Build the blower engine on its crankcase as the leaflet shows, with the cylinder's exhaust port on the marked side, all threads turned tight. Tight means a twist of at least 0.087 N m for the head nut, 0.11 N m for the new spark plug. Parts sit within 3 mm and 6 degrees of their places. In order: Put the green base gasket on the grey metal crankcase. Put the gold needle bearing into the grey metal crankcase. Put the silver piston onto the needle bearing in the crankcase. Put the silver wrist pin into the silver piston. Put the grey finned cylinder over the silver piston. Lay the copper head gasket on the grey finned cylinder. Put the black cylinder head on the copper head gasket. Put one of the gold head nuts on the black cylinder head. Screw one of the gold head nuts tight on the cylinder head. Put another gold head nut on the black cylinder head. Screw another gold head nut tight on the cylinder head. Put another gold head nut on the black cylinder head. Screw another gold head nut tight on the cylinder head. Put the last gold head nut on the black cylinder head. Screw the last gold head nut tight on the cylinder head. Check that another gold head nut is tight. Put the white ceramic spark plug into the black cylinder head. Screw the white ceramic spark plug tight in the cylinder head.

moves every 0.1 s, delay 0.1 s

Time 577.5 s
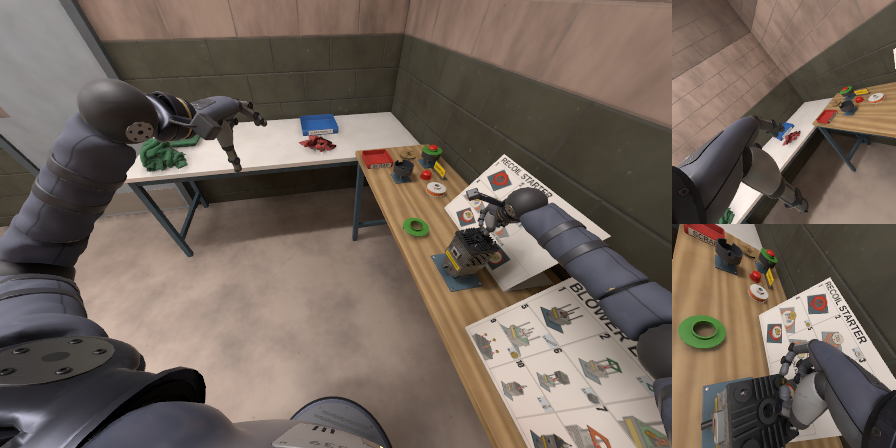C546 R615633369500600500549500587004t512533606i526558608m506545569r490542561l478541556e617585268 L453560365517588544469547417096t515513623i524394624m506394626r490460566l478461560e382579293

Rt502506499i498494498
Rt505508498i496492497
Rt506506499i496493498
hold
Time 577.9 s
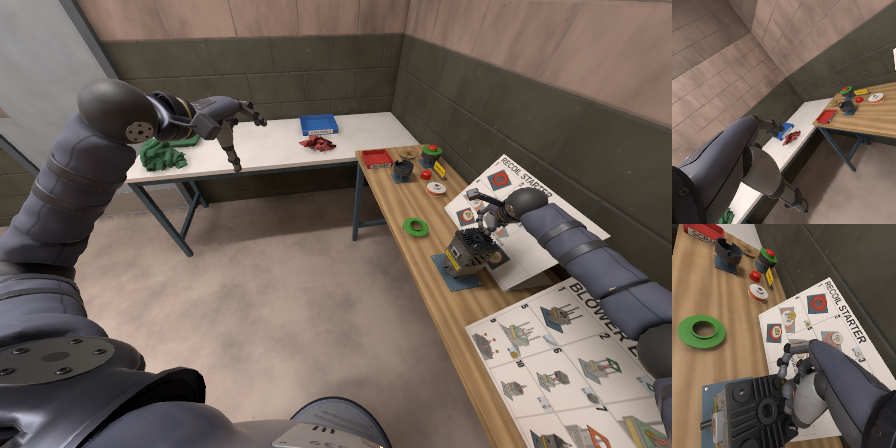C546 R616633369500600500549500587000t511536606i526553607m506545569r490542561l478541556e617585268 L453560365517588544469547417096t515513623i524394624m506394626r490460566l478461560e382579293

Ri496496498
Rt506505497i496496497
Rt506505497
Rt506505497i497495497
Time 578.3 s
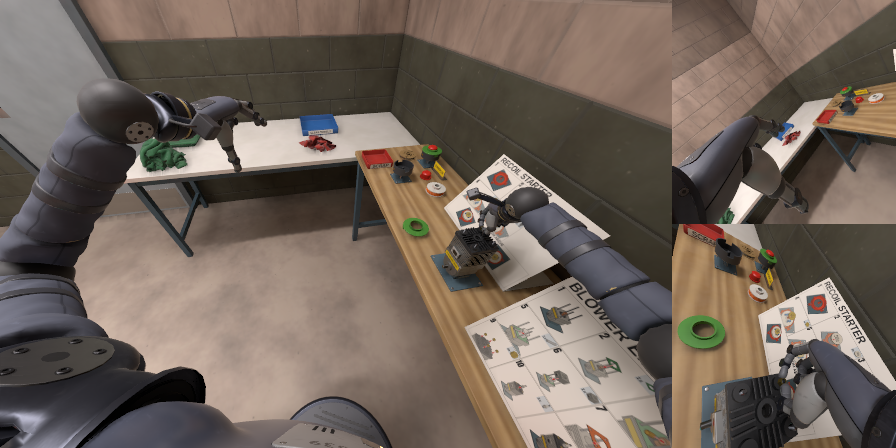C546 R616633369500600500549500587000t513535607i523554608m506545569r490542561l478541556e617585268 L453560365517588544469547417096t515513623i524394624m506394626r490460566l478461560e382579294

Rt506506497i497495497
hold
Rt505506497
Rt502500499i499501499
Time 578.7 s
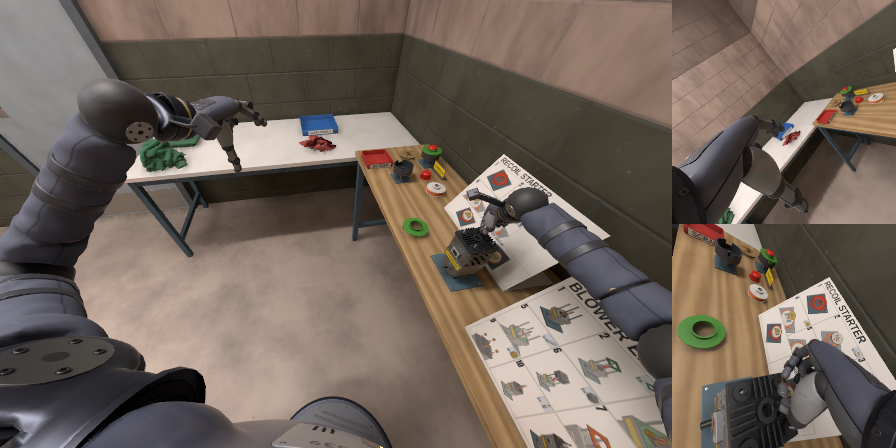C546 R616633369500600500549500587001t518534607i519555608m506545569r490542561l478541556e617585268 L453560365517588544469547417096t515513623i524394624m506394626r490460566l478461560e382579294

Rt502499499i499504500
Rt501498499i499505500
Rt500498499i501504500
Rt495499500i505502500
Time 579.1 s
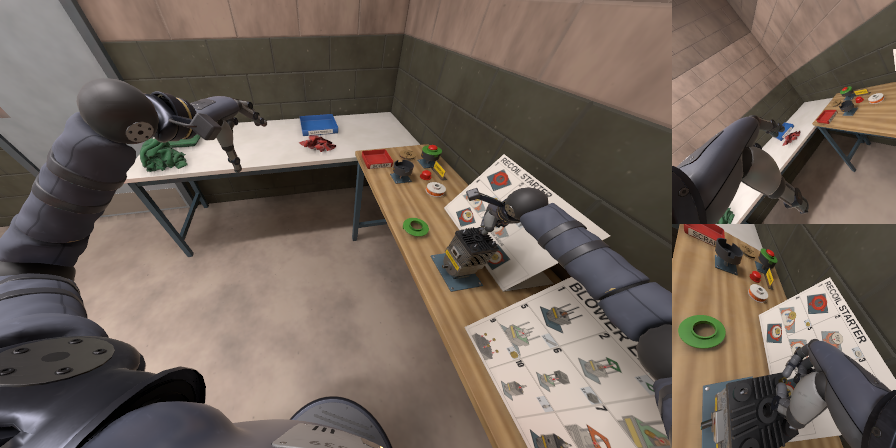C546 R615633369500600500549500587004t520533606i518559608m506545569r490542561l478541556e617585268 L453560365517588544469547417096t515513623i524394624m506394626r490460566l478461560e382579294

Rt491501500i508499500
Rt490502500i508497500
Rt494503500i504496500
Rt500505500i500494499
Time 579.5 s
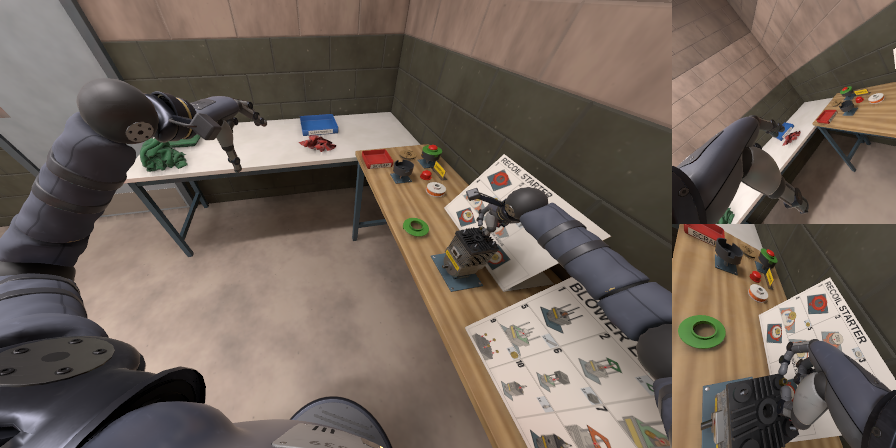C546 R615633369500600500549500587004t510533606i527558608m506545569r490542561l478541556e617585268 L453560365517588544469547417096t515513623i524394624m506394626r490460566l478461560e382579293

Rt504507499i496492498
Rt505508498i495492497
Rt505505498i497495498
hold
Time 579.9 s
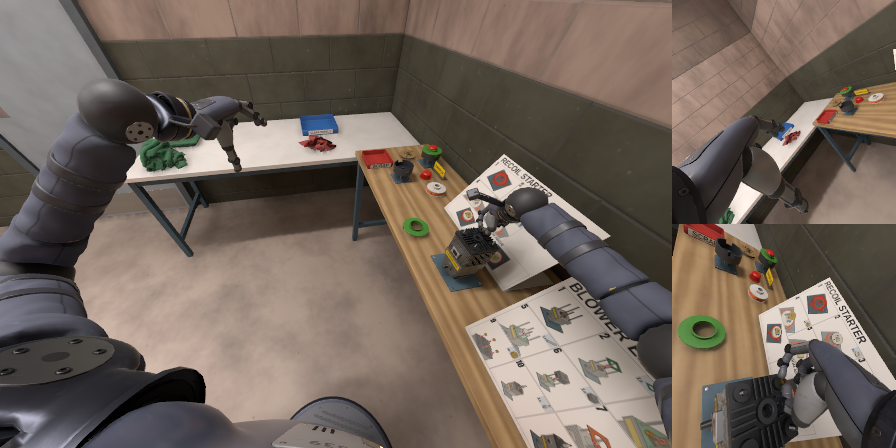C546 R616633369500600500549500587000t511536607i525554608m506545569r490542561l478541556e617585268 L453560365517588544469547417096t515513623i524394624m506394626r490460566l478461560e382579293

R500501500t506505497i497495497
Rt506505497
Rt507505497i496496497
Ri496495497
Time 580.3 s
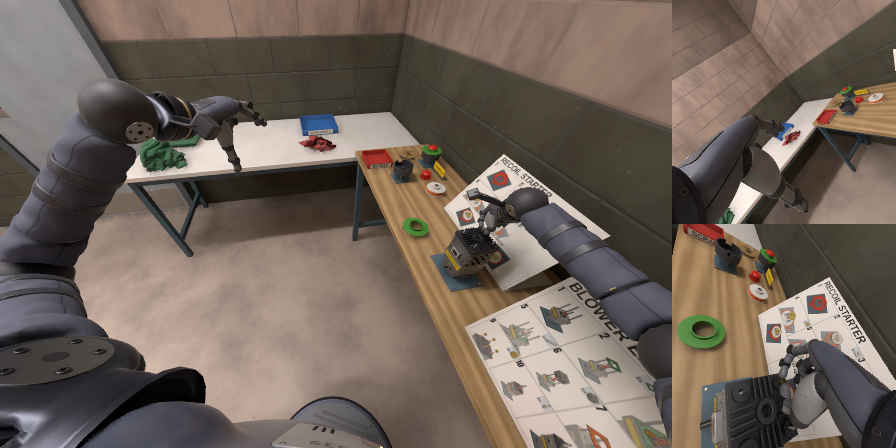C546 R616633369500600500549500587000t514535607i523554608m506545569r490542561l478541556e617585268 L453560365517588544469547417096t515513623i524394624m506394626r490460566l478461560e382579294

Rt506506497i497495497
hold
Ri500495497
Rt501500499i499502499
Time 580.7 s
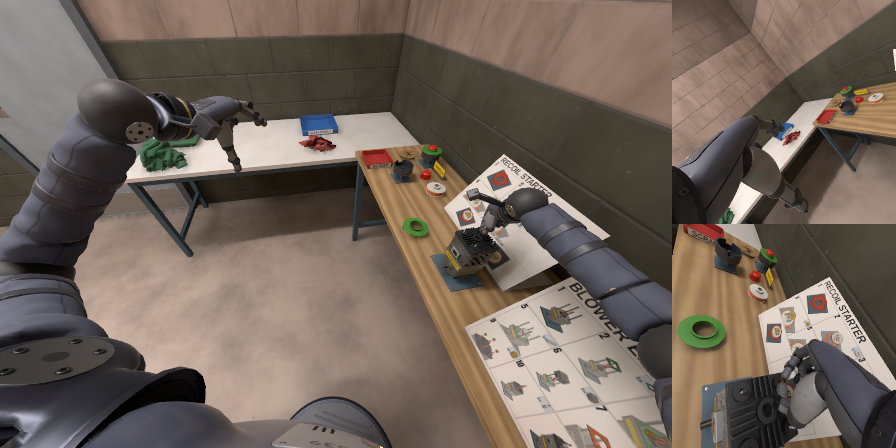C546 R616633369500600500549500587001t519534607i519555608m506545569r490542561l478541556e617585268 L453560365517588544469547417096t515513623i524394624m506394626r490460566l478461560e382579294

Rt501498499i499505500
Ri500505500
Rt497499499i503503500
Rt493500500i507500500
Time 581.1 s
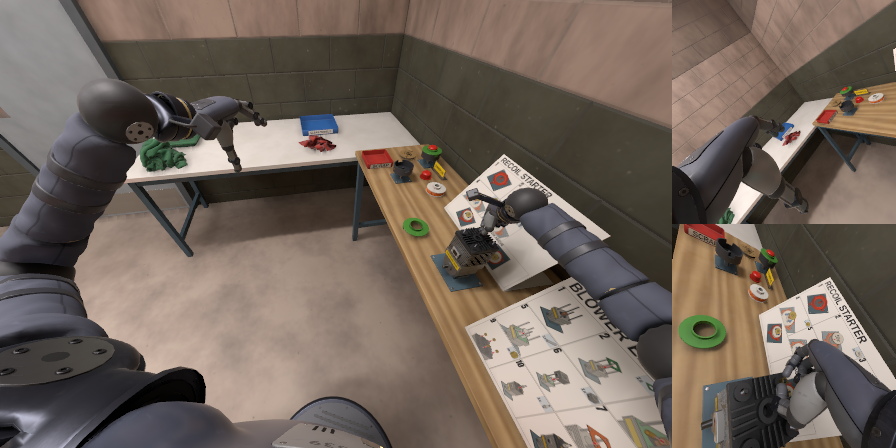C546 R615633369500600500549500587005t519532606i519559608m506545569r490542561l478541556e617585268 L453560365517588544469547417096t515513623i524394624m506394626r490460566l478461560e382579293

Rt490502500i509498500
Ri506497500
Rt497504500i502495499
Rt502506499i497493498
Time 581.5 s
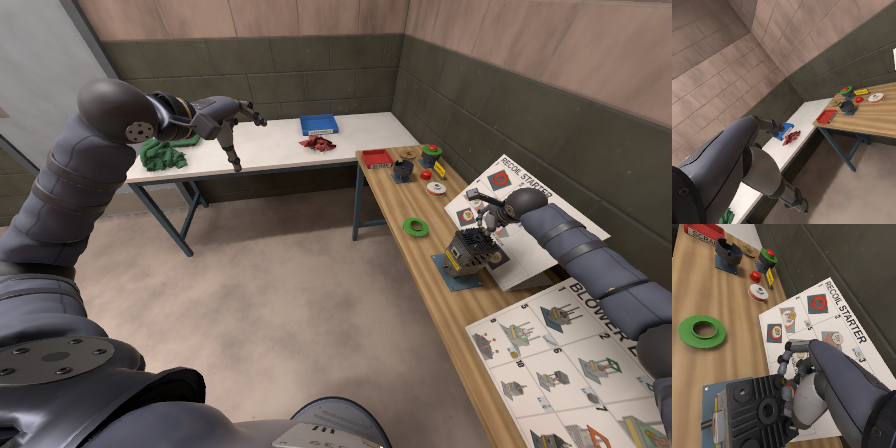C546 R615633369500600500549500587003t510534606i528557608m506545569r490542561l478541556e617585268 L453560365517588544469547417096t515513623i524394624m506394626r490460566l478461560e382579294

Rt505508498i495492497
Rt506506498
hold
Rt506505498
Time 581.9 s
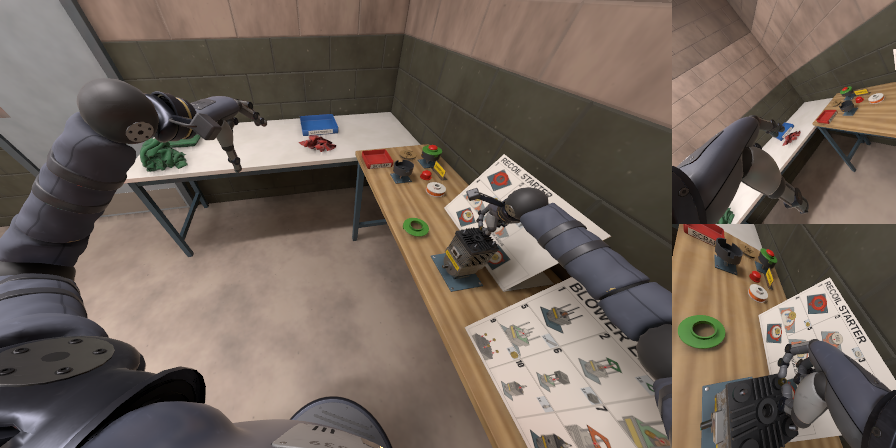C546 R616633369500600500549500587000t511536607i525554608m506545569r490542561l478541556e617585268 L453560365517588544469547417096t515513623i524394624m506394626r490460566l478461560e382579294

Ri497495497
Rt506505497i496495497
Rt506505497
Ri497495497
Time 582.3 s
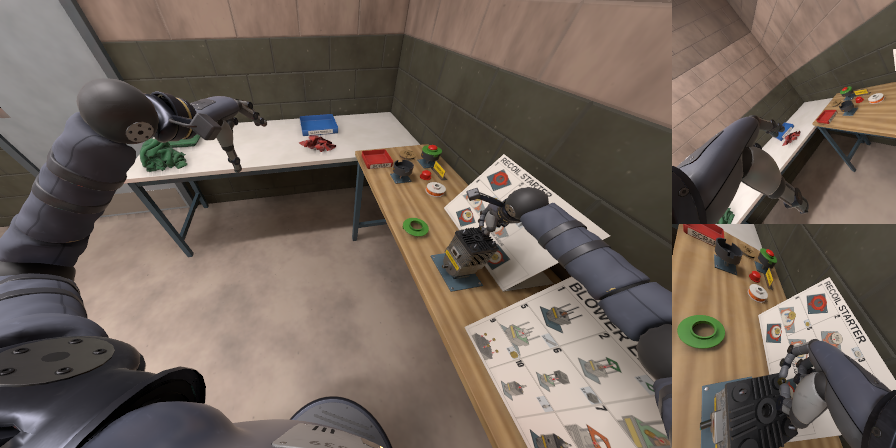C546 R616633369500600500549500587000t515535607i522555608m506545569r490542561l478541556e617585268 L453560365517588544469547417096t515513623i524394624m506394626r490460566l478461560e382579294

Rt505506496i498495497
hold
Rt502500499i498501500
Rt502499499i499504500
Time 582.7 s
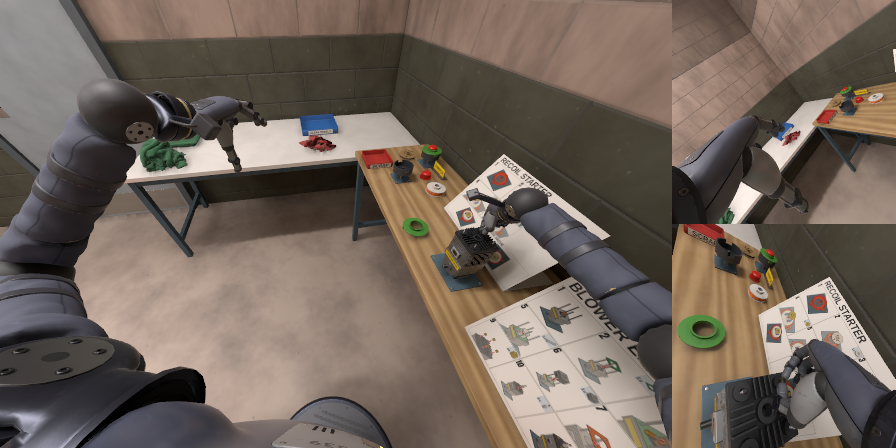C546 R616633369500600500549500587001t519534607i519555608m506545569r490542561l478541556e617585268 L453560365517588544469547417096t515513623i524394624m506394626r490460566l478461560e382579294

Rt501498499i499505500
Rt499499499i502504499
Rt494500500i505501500
Rt491501500i509498500
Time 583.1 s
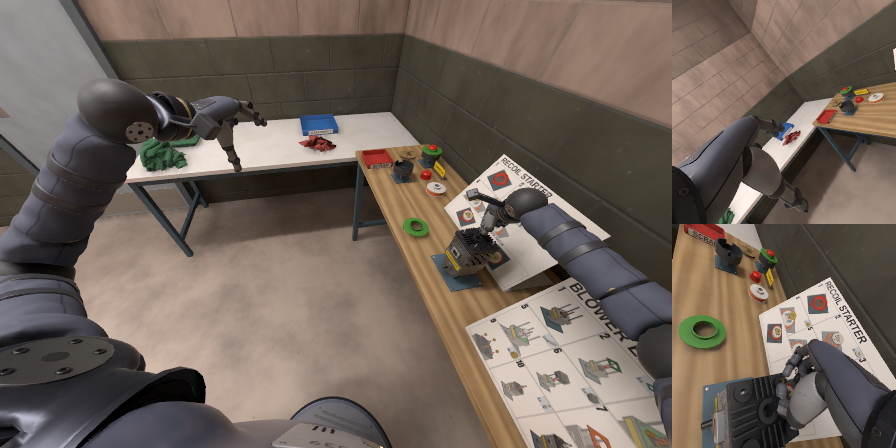C546 R615633369500600500549500587005t519532606i519560607m506545569r490542561l478541556e617585268 L453560365517588544469547417096t515513623i524394624m506394626r490460566l478461560e382579293

Rt491502500
Rt495503500i504496500
Rt500505500i499494499
Rt504507499i496492498
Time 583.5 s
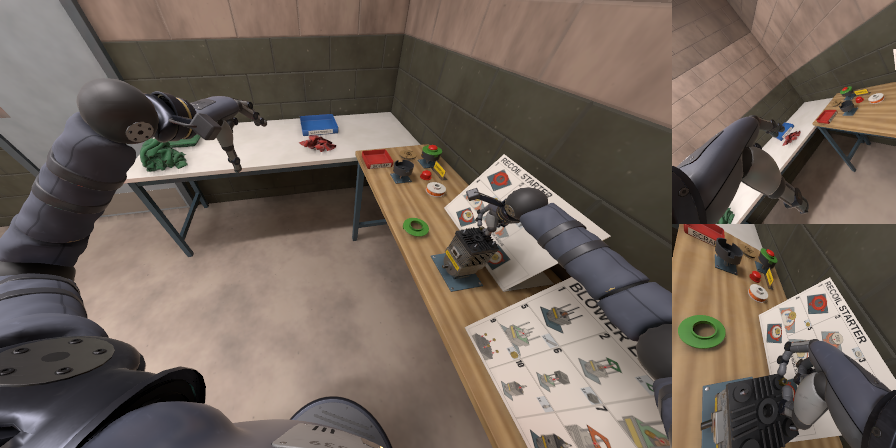C546 R615633369500600500549500587001t510534606i527556608m506545569r490542561l478541556e617585268 L453560365517588544469547417096t515513623i524394624m506394626r490460566l478461560e382579293

Rt506506498i496493497
Rt505505498
Rt505505498i496496497
Rt505505497
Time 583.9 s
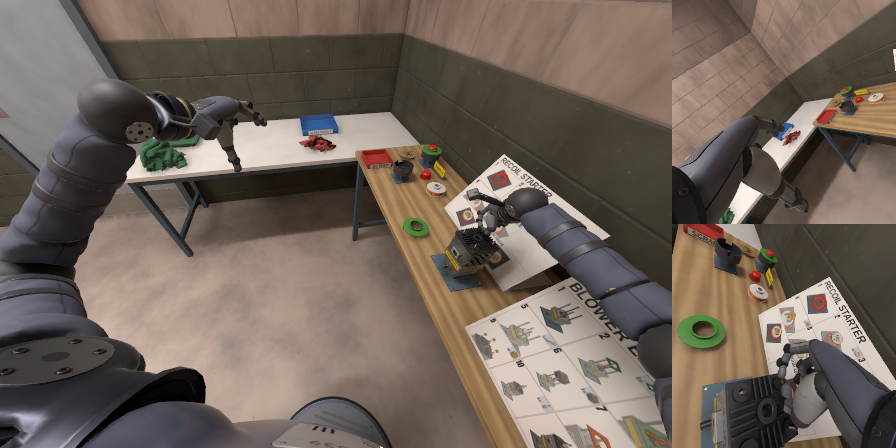C546 R616633369500600500549500587000t512536607i526553608m506545569r490542561l478541556e617585268 L453560365517588544469547417096t515513623i524394624m506394626r490460566l478461560e382579294

Rt506505497i496496497
Rt506505497i497495497
Rt506506497i497495497
Rt505506497
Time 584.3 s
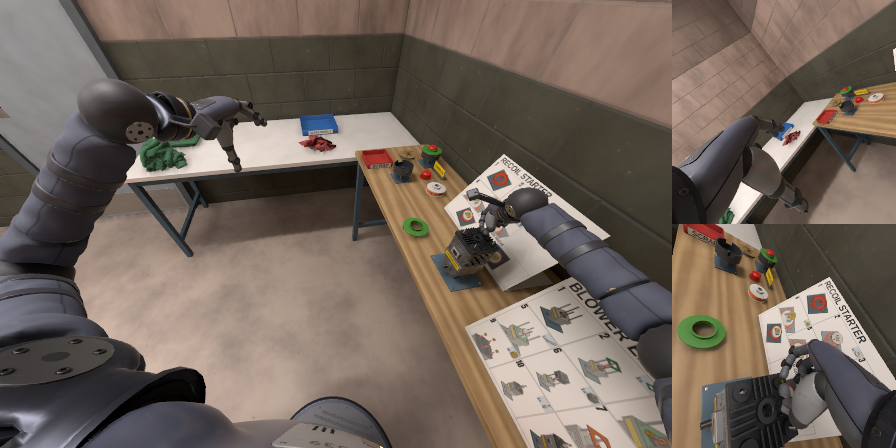C546 R616633369500600500549500587000t516535607i522555608m506545569r490542561l478541556e617585268 L453560365517588544469547417096t515513623i524394624m506394626r490460566l478461560e382579294

Rt505506497
Rt502500499i499500499
Rt502499499i499503499
Rt501498499i499505500
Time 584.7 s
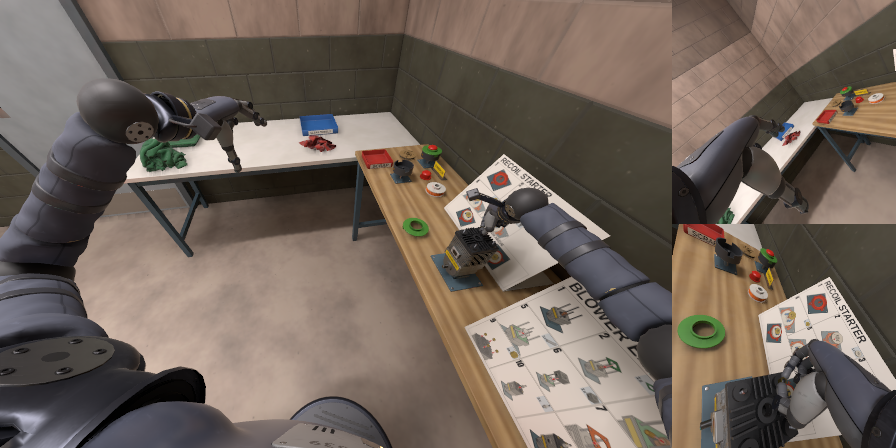C546 R616633369500600500549500587002t519534607i519555608m506545569r490542561l478541556e617585268 L453560365517588544469547417096t515513623i524394624m506394626r490460566l478461560e382579294

Rt500498499i500504500
Rt496499499i504502500
Rt492501500i508499500
Rt490502501i509497500
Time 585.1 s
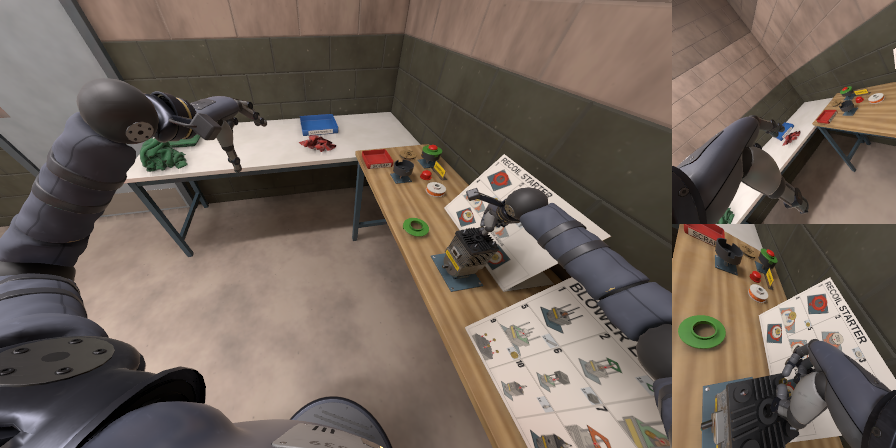C546 R615633369500600500549500587006t517532606i521560608m506545569r490542561l478541556e617585268 L453560365517588544469547417096t515513623i524394624m506394626r490460566l478461560e382579293

Rt493503501i505497500
Rt498504499i500495499
Rt503507498i496493498
Rt505508498i495492498
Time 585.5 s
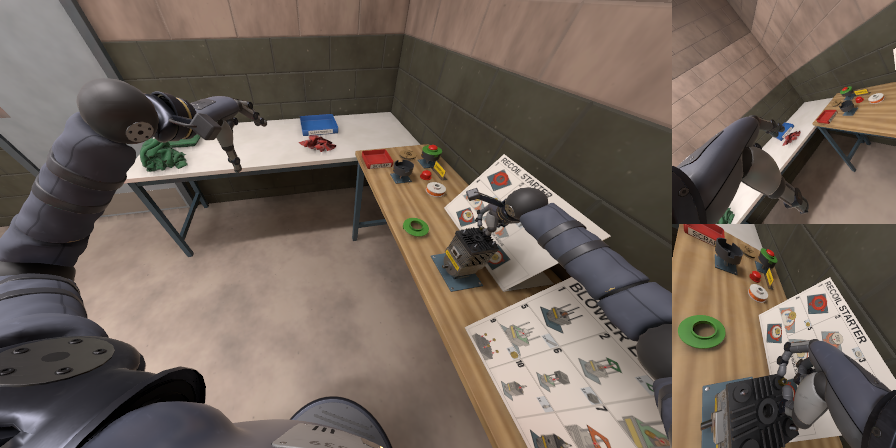C546 R615633369500600500549500587000t510535606i527555607m506545569r490542561l478541556e617585268 L453560365517588544469547417096t515513623i524394624m506394626r490460566l478461560e382579293

Rt506505499
Ri497495498
hold
Rt505505497i497495496
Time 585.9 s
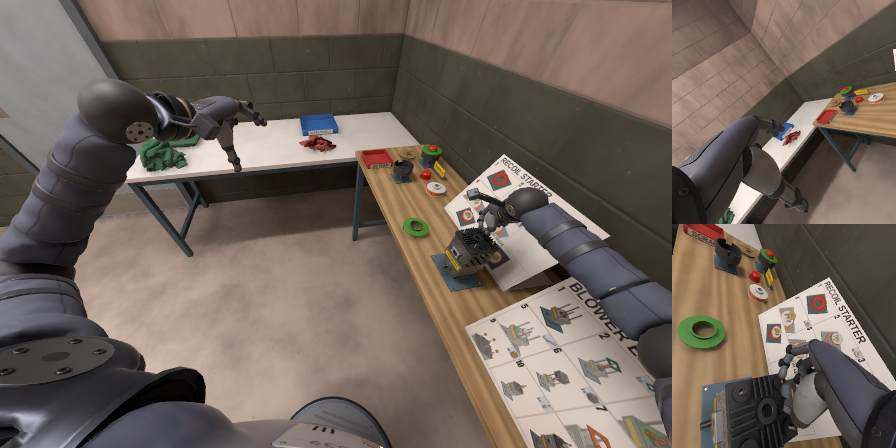C546 R616633370500600500549500587000t512536607i524554609m506545569r490542561l478541556e617585268 L453560365517588544469547417096t515513623i524394624m506394626r490460566l478461560e382579294

Rt506505497
Ri497495496
Rt506506497i497495497
Rt505506497
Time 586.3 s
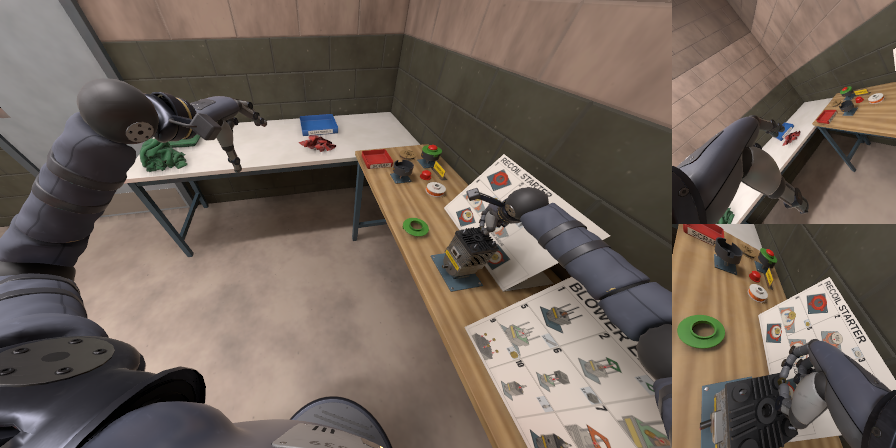C546 R616633369500600500549500587000t516535607i521555608m506545569r490542561l478541556e617585268 L453560365517588544469547417096t515513623i524394624m506394626r490460566l478461560e382579293

hold
Rt502500499i499502499
Rt502498499i500505500
hold
